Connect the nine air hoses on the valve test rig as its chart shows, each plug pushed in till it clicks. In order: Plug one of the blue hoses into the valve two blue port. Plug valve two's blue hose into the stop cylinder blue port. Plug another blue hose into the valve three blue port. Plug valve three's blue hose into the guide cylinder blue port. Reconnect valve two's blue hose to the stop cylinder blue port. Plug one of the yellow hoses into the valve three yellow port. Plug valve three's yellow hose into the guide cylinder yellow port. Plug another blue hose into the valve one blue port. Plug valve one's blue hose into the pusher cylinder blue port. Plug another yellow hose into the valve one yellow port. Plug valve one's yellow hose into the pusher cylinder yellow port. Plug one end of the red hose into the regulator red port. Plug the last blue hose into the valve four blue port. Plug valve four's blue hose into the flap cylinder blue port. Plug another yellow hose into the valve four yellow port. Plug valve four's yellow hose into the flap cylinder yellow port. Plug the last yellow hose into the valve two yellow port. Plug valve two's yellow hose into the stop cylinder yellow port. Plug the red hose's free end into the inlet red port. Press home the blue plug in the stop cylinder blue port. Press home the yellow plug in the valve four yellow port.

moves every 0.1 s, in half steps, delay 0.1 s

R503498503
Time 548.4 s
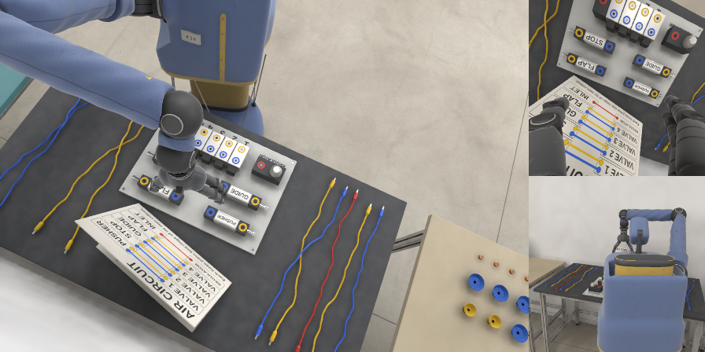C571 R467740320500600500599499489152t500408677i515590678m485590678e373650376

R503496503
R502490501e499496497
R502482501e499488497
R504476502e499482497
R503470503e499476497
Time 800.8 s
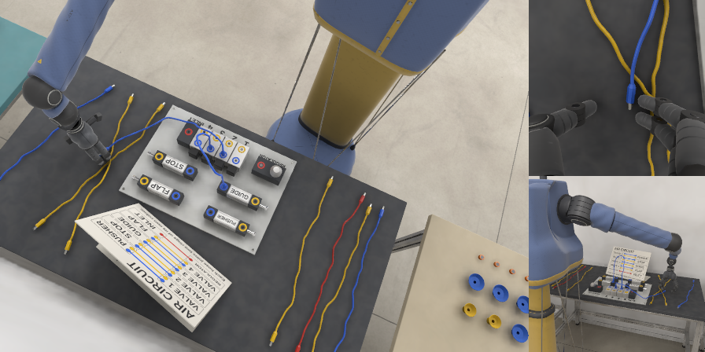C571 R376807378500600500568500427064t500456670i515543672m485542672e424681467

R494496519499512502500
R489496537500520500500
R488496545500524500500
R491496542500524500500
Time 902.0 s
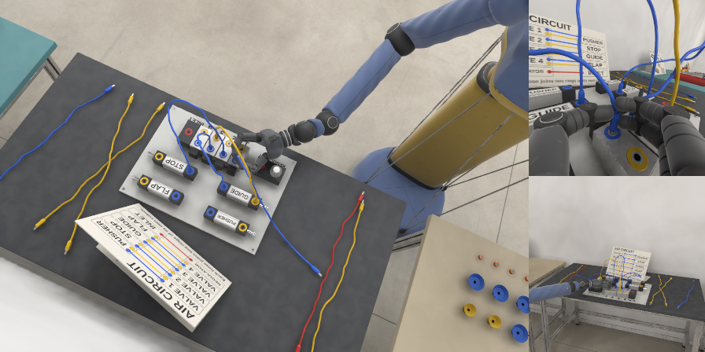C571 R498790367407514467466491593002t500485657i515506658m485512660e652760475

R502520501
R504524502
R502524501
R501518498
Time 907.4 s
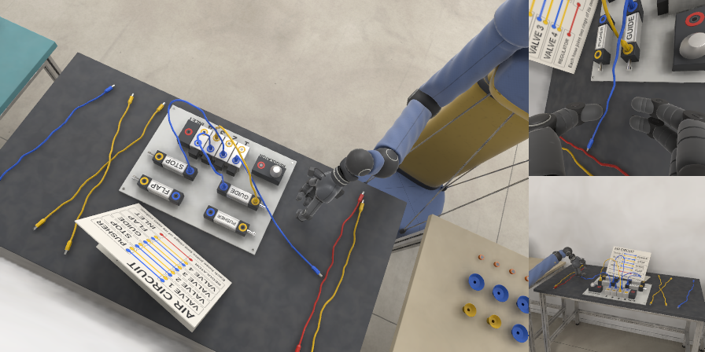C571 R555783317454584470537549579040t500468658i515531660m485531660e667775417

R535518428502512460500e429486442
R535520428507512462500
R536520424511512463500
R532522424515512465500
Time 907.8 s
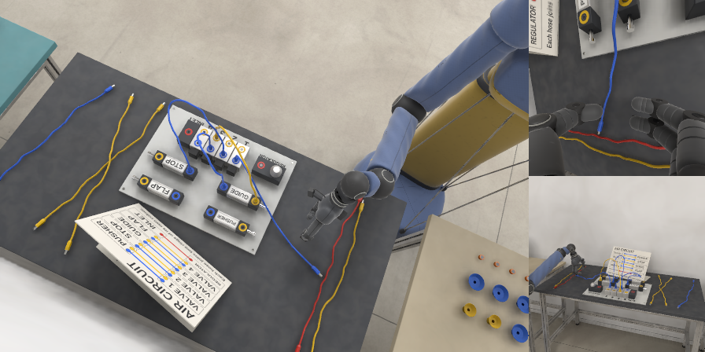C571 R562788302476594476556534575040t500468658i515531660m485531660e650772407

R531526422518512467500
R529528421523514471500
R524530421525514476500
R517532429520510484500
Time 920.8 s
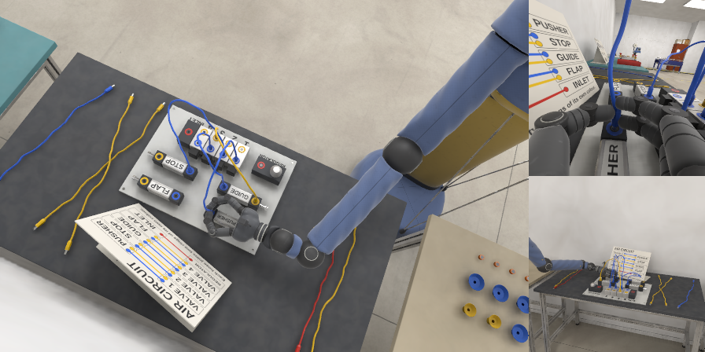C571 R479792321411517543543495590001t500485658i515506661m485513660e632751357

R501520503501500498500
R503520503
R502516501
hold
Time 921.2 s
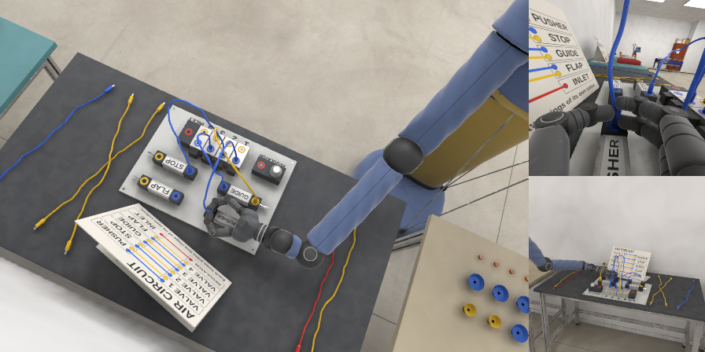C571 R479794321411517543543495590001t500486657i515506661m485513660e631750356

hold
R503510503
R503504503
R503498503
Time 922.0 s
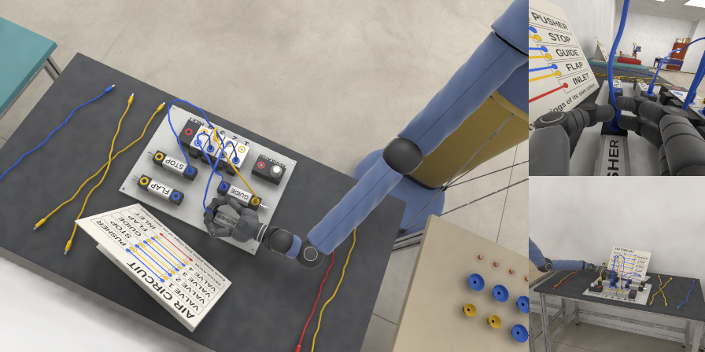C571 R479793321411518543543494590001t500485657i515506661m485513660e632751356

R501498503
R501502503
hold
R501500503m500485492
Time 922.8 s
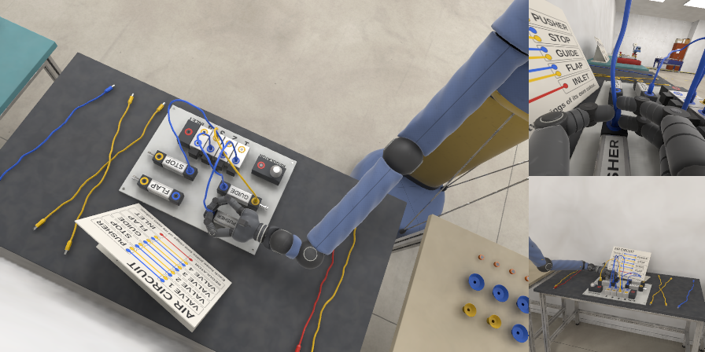C571 R479794321411517543543495590006t500484657i515511661m485514659e632751356

Rt500491503i500512500m500510501
Rt500497500i500506500m500507501
R504494500m500505500
Rt500500499m500501500
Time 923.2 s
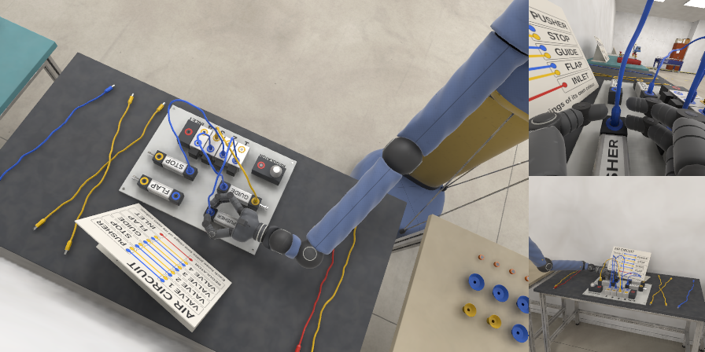C571 R478794321411517543543494590026t500475659i515523660m485525660e632751356

R512490497m500499500
R523482492m500498500
R539476484
R553470477e526508496
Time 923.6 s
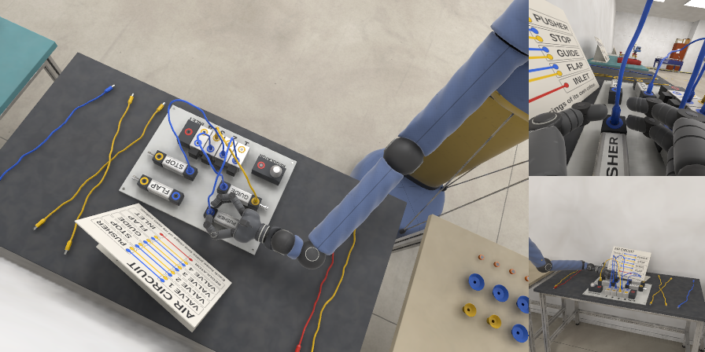C571 R481792320411518543543495590027t500475659i515523660m485524660e636753357

R567462470e534510492
R570456467t500496500i500505500m500504500e545508482
R555458462500498500500t500488502i500513503m500512503e539502475
R535462458502494501500t500486508i500521515m500520515
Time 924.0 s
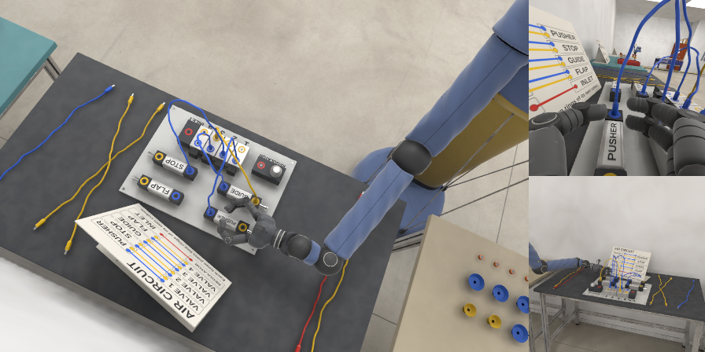C571 R495785313411518542542495591031t500473659i515526660m485526660e646756355

R524468464503484497500t500480517i500519517m500519517
R525476471505472493500t500486515
R526478479506464492500i500504505
R530480480505460493500m500501501
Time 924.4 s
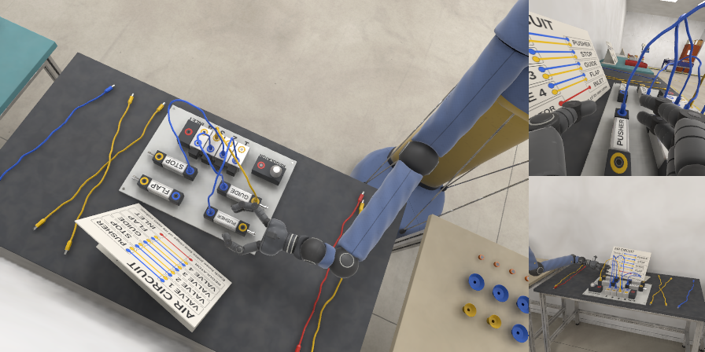C571 R499780306407521530529491595073t500452675i515547677m485547677e653762364

R531482478507460494500
R531486478508460492500e515534593
R531486478508462490500e506528589
R535488480509462489500
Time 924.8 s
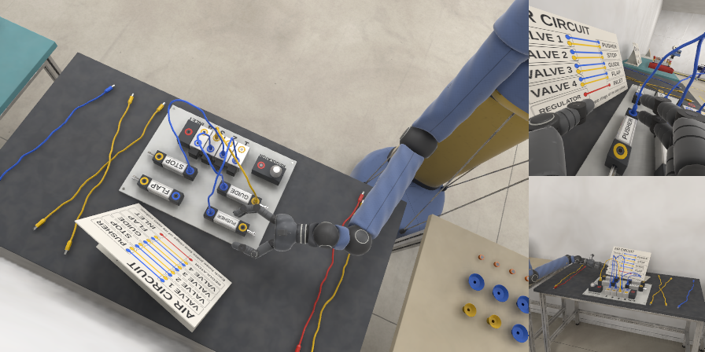C571 R505777300404526505501485599074t500451677i515548678m485547678e657769382

R537488479509462489500
R540488478508462486500
R542490478509464484500
R544490477510466481500
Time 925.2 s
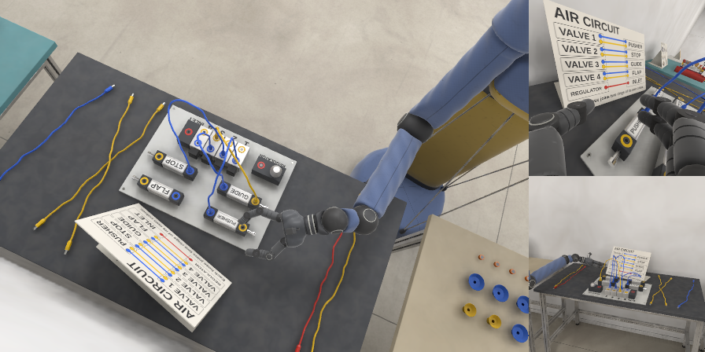C571 R513775295408536483474480595074t500451677i515548678m485547678e659772396

R547490476512470477500e488502534
R552490474515472474500
R555490473514476471500
R558490470513480469500
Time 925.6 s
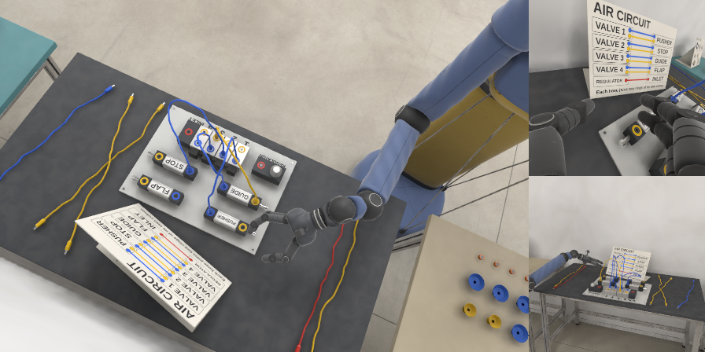C571 R523775289421552469452478585074t500451677i515548678m485547678e657773399

R562492472515484465500e468488469
R567492470516488463500e443482471
R569492470516490463500e421476477
R576492469516490463500e403470487
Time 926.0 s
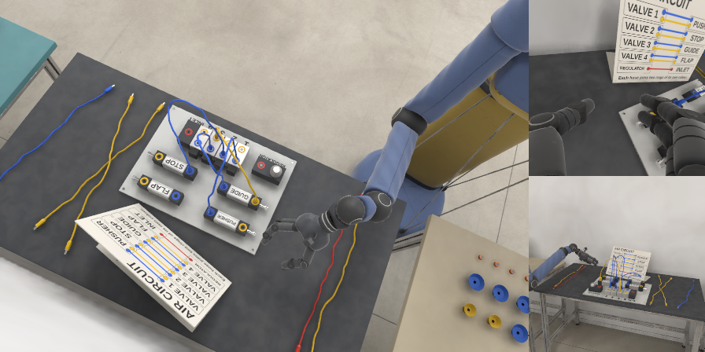C571 R536774283438572468439483578074t500451677i515548678m485547678e648770396

R584492470514490462500e396464495
R591492473514490462500e406464495
R587490478512494466500e424468494
R579488483511498474500e445472492
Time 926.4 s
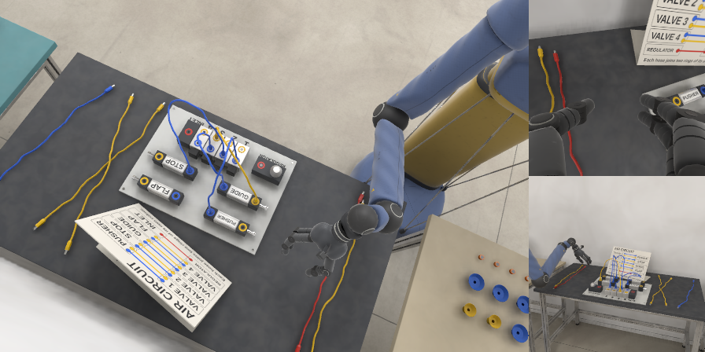C571 R554774277459587472431491572074t500451677i515548678m485547678e628763398

R563488490508500482500e464480493
R545490495505502489500
R525494497
R509494499500500496500
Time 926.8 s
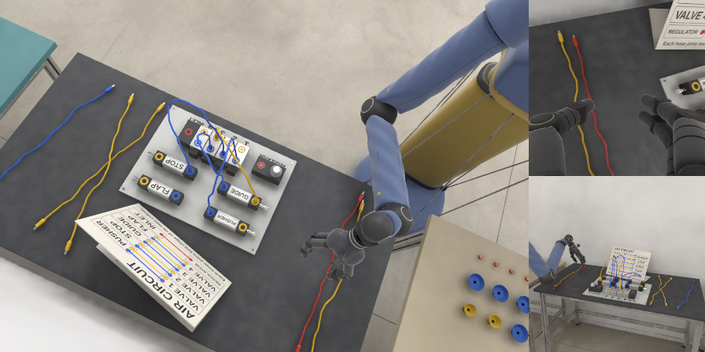C571 R566773276468592476431494573074t500451677i515548678m485547678e620759399

hold
R504496502501500498500
hold
hold
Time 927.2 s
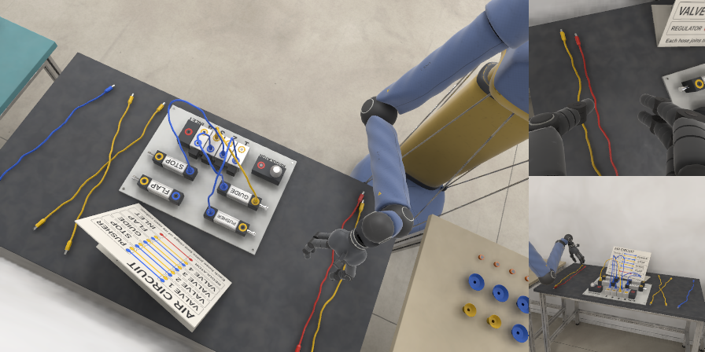C571 R566773276469592477431496572074t500451677i515548678m485547678e620759398

hold
hold
R503498499
R502498496
hold
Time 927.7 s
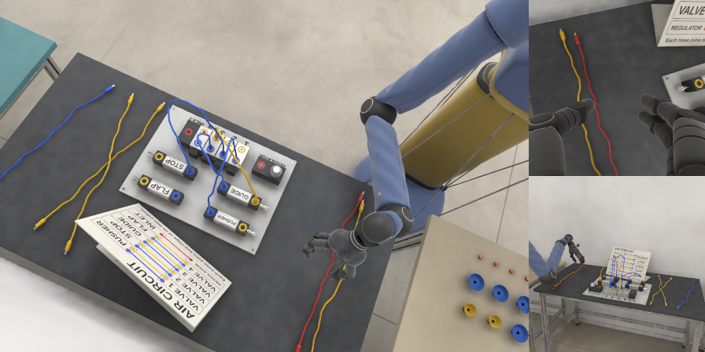C571 R566773275470592477431496572074t500451677i515548678m485547678e621759398

hold
R504496502
hold
B500498500
B502490500
B504479500
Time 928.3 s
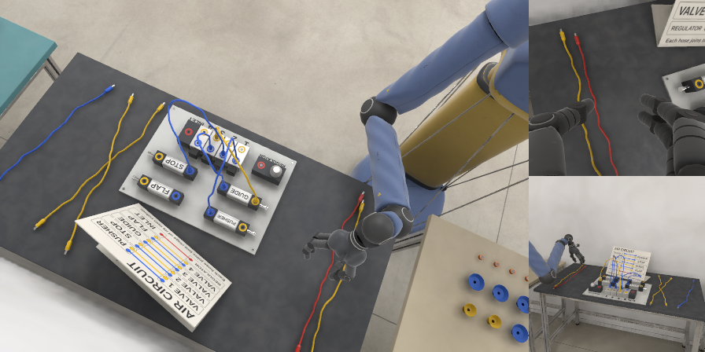C571 R566773275469592477431496572074t500451677i515548678m485547678e619759398

B506469500
B508461500
B509455500
B509453500
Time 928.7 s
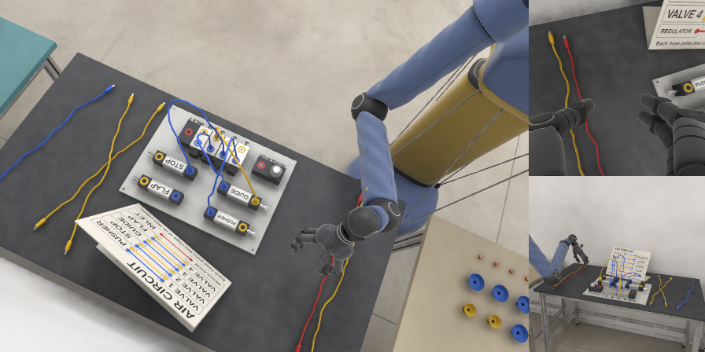C571 R553773281469592477431496572074t500451677i515548678m485547678e606759404

B509455500
B508461499
B506468499
B504477500
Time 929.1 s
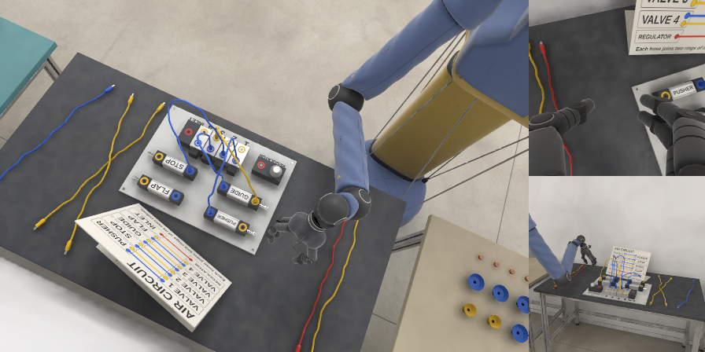C571 R536773289470592477431496573074t500451677i515548678m485547678e589759412

B502488500
hold
hold
hold
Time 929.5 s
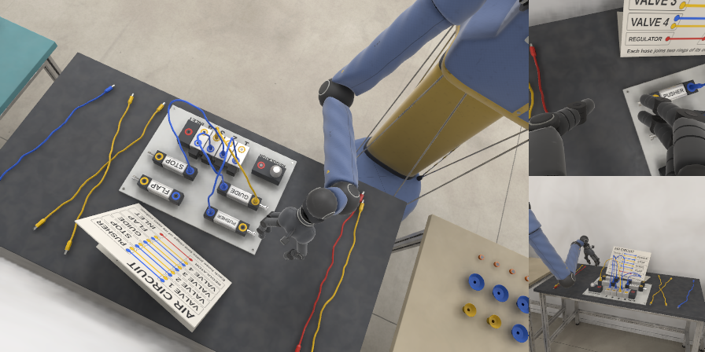C571 R532773291469592477431496572074t500451677i515548678m485547678e586759413

hold
hold
hold
hold
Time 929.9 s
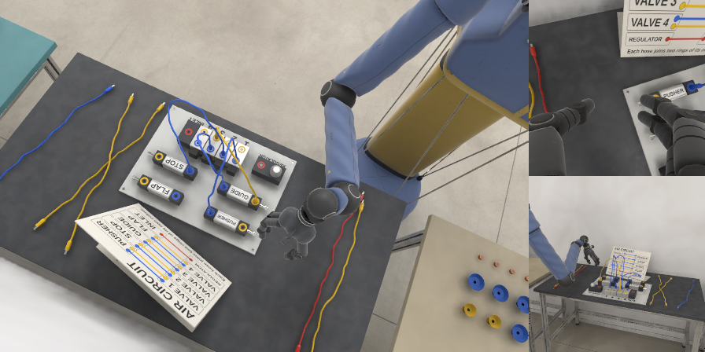C571 R532773291470592477431496573074t500451677i515548678m485547678e587759413

hold
R513478516500498500500
R525466534499492497500
R549474549500480496500
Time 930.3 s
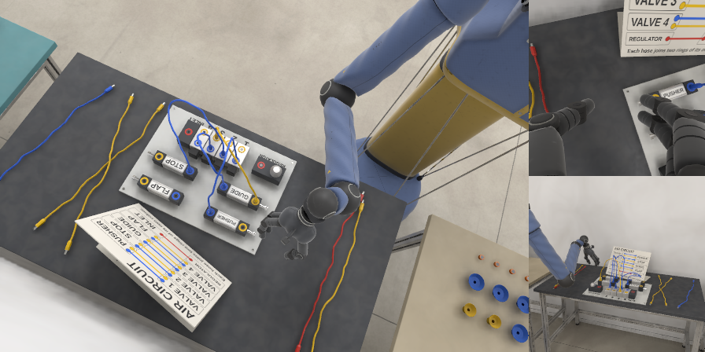C571 R533771293470592476430496572074t500451677i515548678m485547678e585759416

R577494554502470494500
R595510553503470497500
R601522549505474498500
R600530546507478499500e535518560
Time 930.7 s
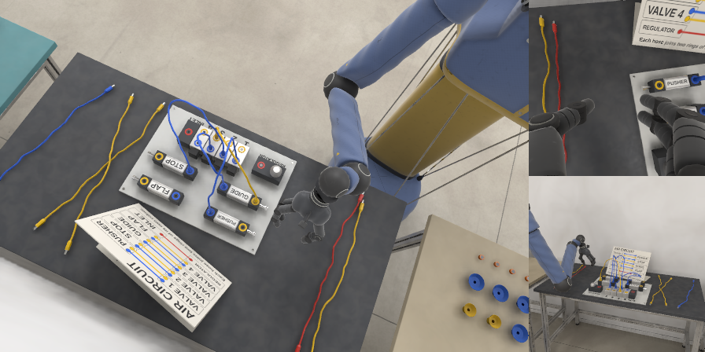C571 R549771303477593472418497557074t500451677i515548678m485547678e595765428

R599534544507480499500e528512562
R599536544508482497500e526510557
R600538542509484495500e528508551
R598538539509488493500e526508541
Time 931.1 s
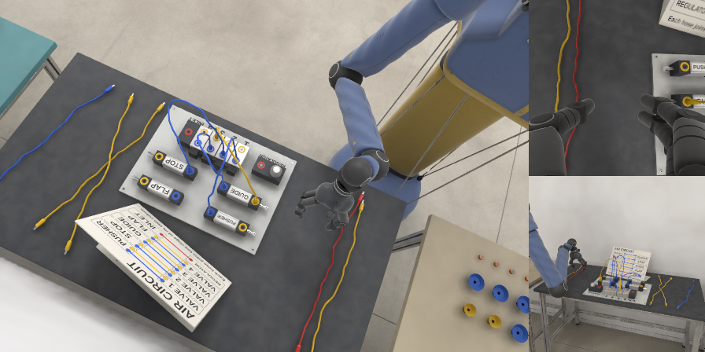C571 R569779313482595474411495545074t500451677i515548678m485547678e599766441

R600538536511490489500e525508532
R598540535515492485500
R594538533518494484500
R578534526519496486500
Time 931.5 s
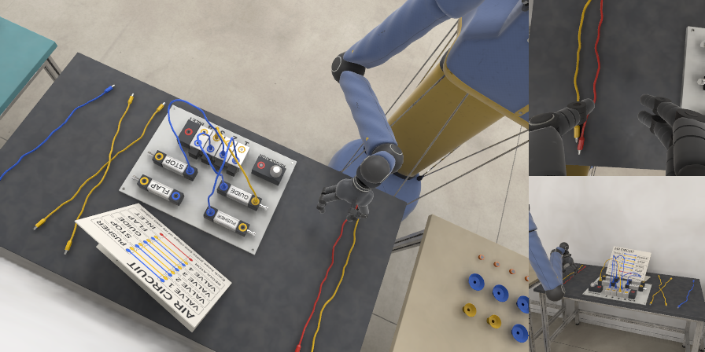C571 R590787320491598482408499539074t500451677i515548678m485547678e603767447

R561526519517498490500
R553522514515498491500e523508492
R551520513514498493500e585528499
R555522514513498495500e634540502
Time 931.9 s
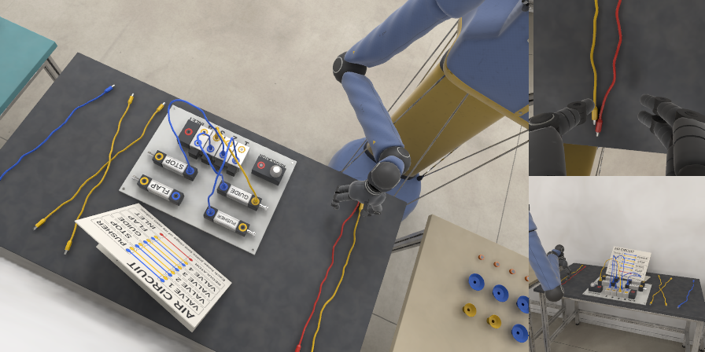C571 R602793324497600493407500537074t500451677i515548678m485547678e609769447

R557522513512500497500e659540500
R551520508510500498500e627526497
R543516501e570510499
R527510498
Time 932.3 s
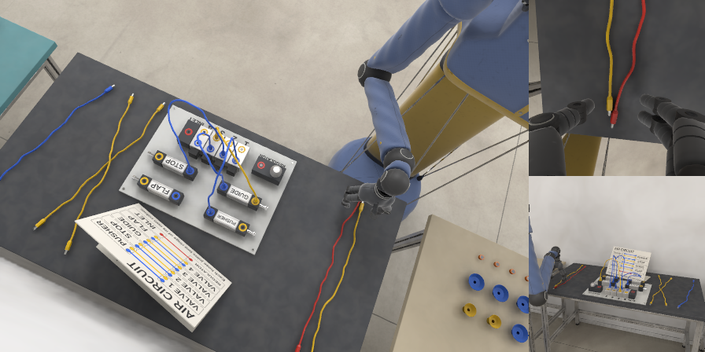C571 R613798327500600501407500536074t500451677i515548678m485547678e633775446

hold
hold
hold
R505496498
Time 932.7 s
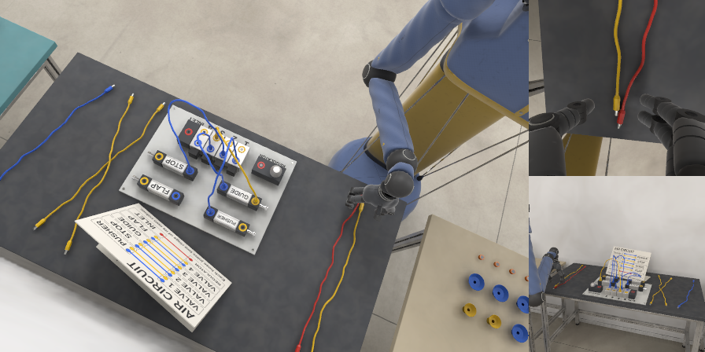C571 R615799327500600501407500536074t500451677i515548678m485547678e633774447

R503500482
R501504466500498500500
R501504457
R501504457
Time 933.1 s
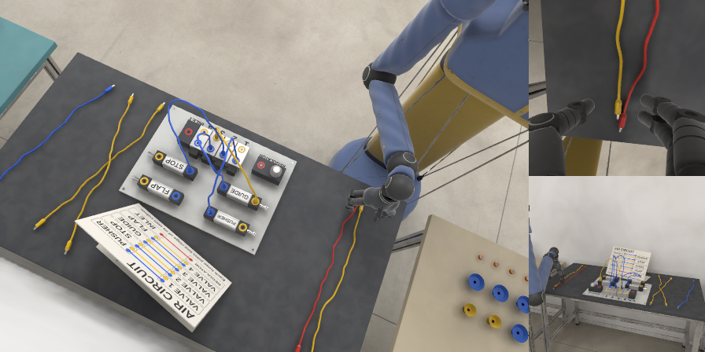C571 R615800322501600501407500536074t500451677i515548678m485547678e633775441

R500502459499498502500
R500504459
R501502457
R503504458498498499500
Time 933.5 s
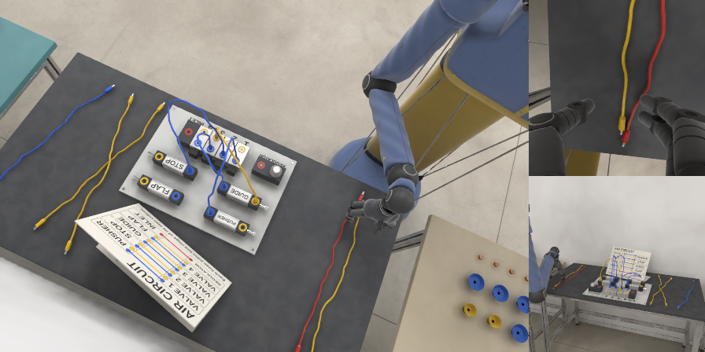C571 R615801313500600501406499535074t500451677i515548678m485547678e632775433

R501504457
R499506461
R502512475
R503518493
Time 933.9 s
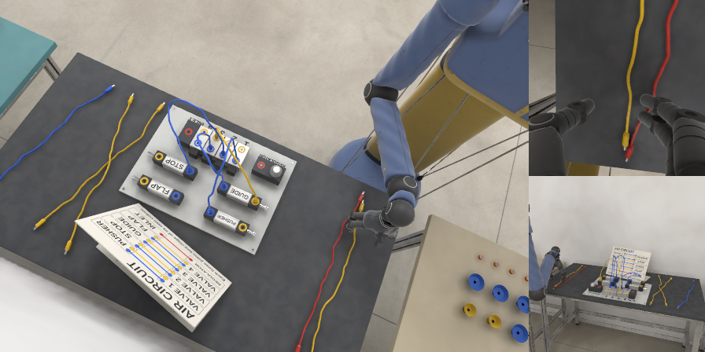C571 R614803304500600501406500534074t500451677i515548678m485547678e633775426

R502520501
R501514503
R502506501
R501502503
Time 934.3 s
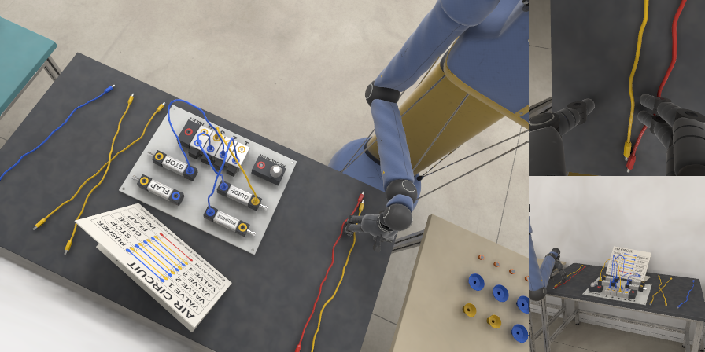C571 R614807304500600501406500534074t500451677i515548678m485547678e634775427

R499500508
R495498517
R494498524
R494498524
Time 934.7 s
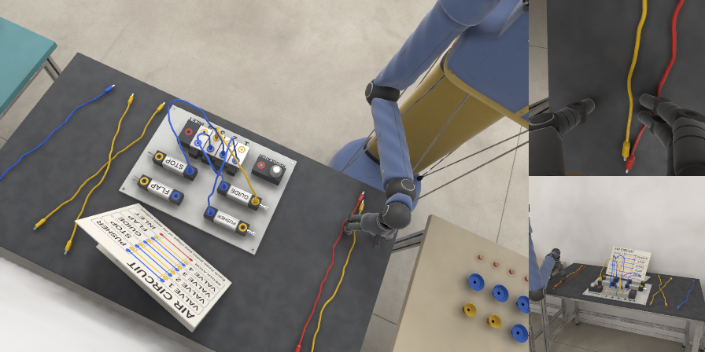C571 R613807306500600500406500534074t500451677i515547678m485547678e634775430

R494498524
R493498521
R493498521
R494500524
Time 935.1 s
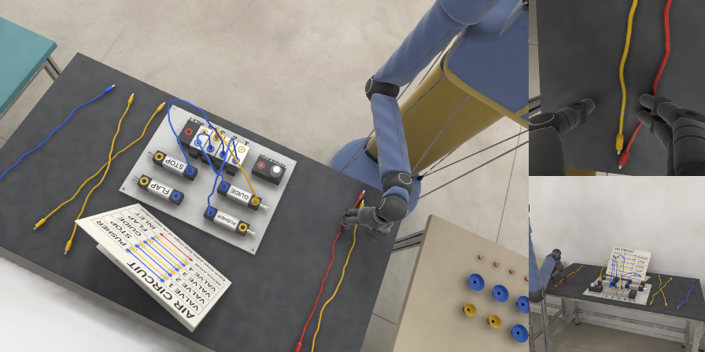C571 R612807311500600500406500534074t500451677i515547678m485547678e635775434

R495500526
R496498529
R498498530
R500498530
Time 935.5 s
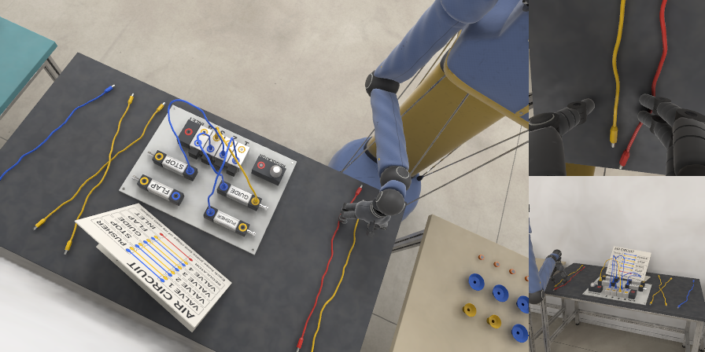C571 R610807317500600500406500534074t500451677i515547678m485547678e636775439

R501498529
R500498526
R499498517
R501496507
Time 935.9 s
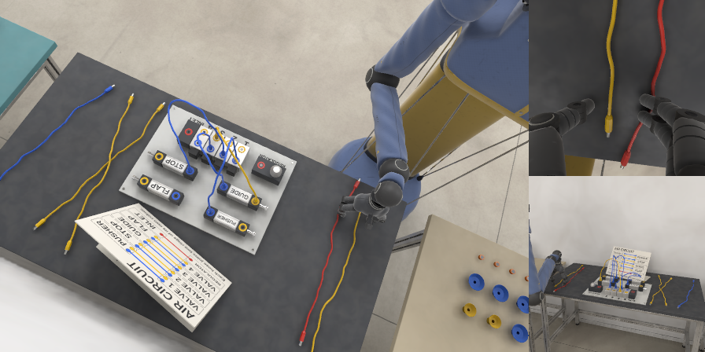C571 R610807322500600500406500534074t500451677i515547678m485547678e636775444

R506486502
R511474505t500504495i500496495m500495494
R517476511t500509489i500488483m500487482
R520486515t500512484i500488483m500488483
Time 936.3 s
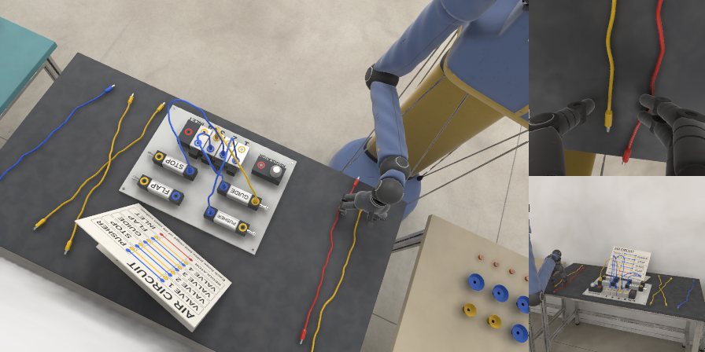C571 R611804323500600500406500534068t500454674i515544675m485544674e635775445

R523492516t500512487i500490488m500490489
R524492515t500507497i500501502m500501502
R518498508t500505502i500497502m500497501
R507502503t500495502i500498498m500498499
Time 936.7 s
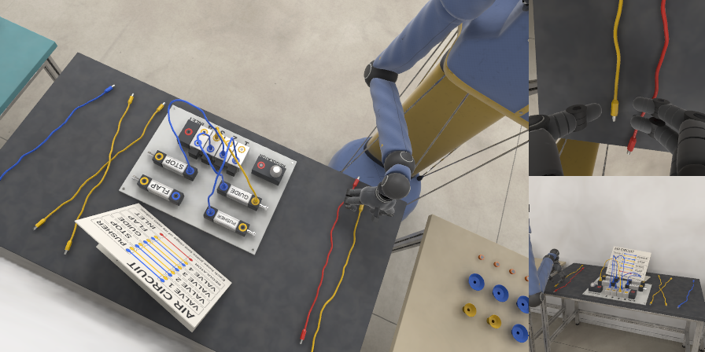C571 R615802326500600500406500534044t500467661i515535664m485534663e635775448

Rt500498496i500498496m500498497
Rt500500496i500500497m500499498
Rt500503497i500499499
Rt500504499i500494498m500494498
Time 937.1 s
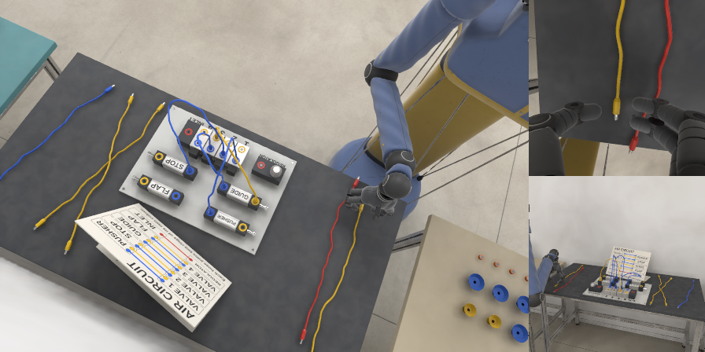C571 R615803326500600500406500534042t500467659i515532660m485531660e635775448

Rt500501500i500499500m500499500
Rm500501500
R502500501
hold
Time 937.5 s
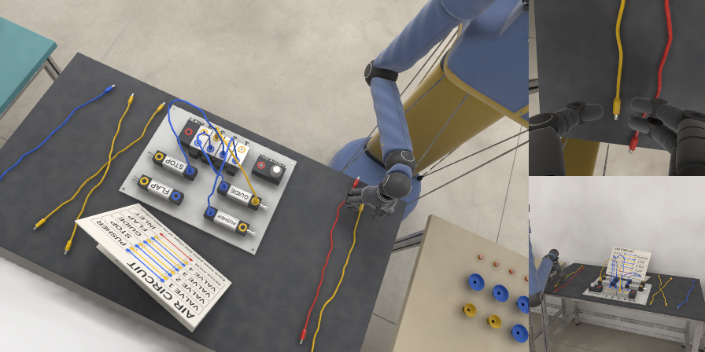C571 R615803326500600500406500534040t500468659i515530660m485530660e635775448

hold
hold
R501508498t500505500i500495500m500496500
R501518498
R501524498t500505500i500495500m500496501
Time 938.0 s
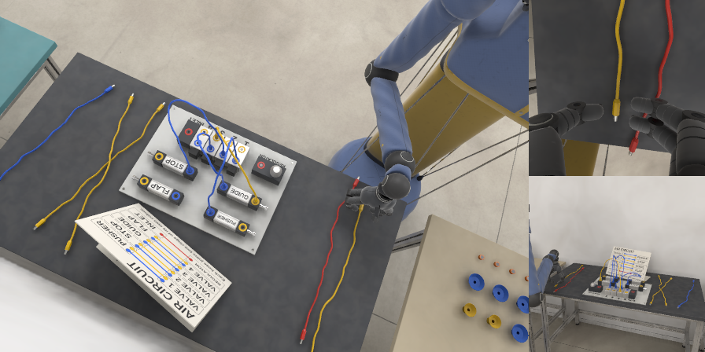C571 R615805326500600501406500534034t500471659i515527660m485528660e636775448

R501522498t500503500i500495500m500496501
R503522499t500502500m500495500
R503520499t500502500i500498500
R502516501t500499499m500499499
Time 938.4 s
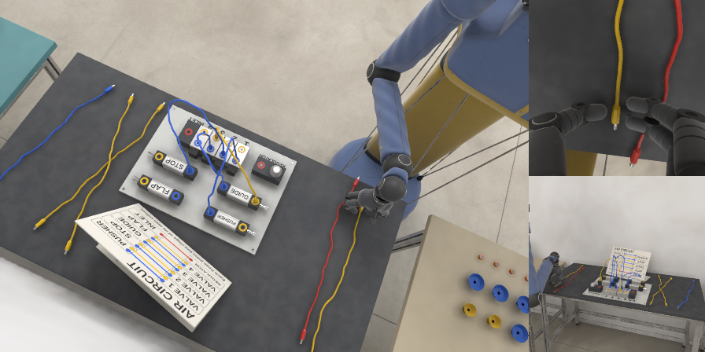C571 R615810326500600501406500534026t500474659i515523660m485523660e638775449

R502510501t500502498i500497499m500497499
R502506501t500500499i500499500m500499500
Rt500503499i500497499m500497499
R502500501t500501501i500501501m500501501
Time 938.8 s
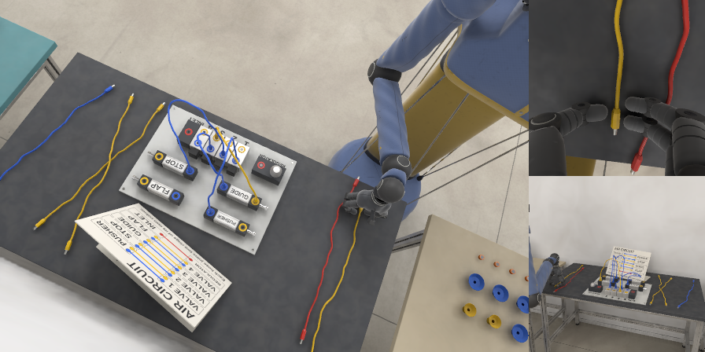C571 R615812326500600500406500534022t500476657i515521659m485521659e639775449

Rt500503501i500497501m500497501
Rt500504501i500496501m500496501
Rt500505501
Rt500504500i500495500m500495500
Rt500504500i500495500m500495500
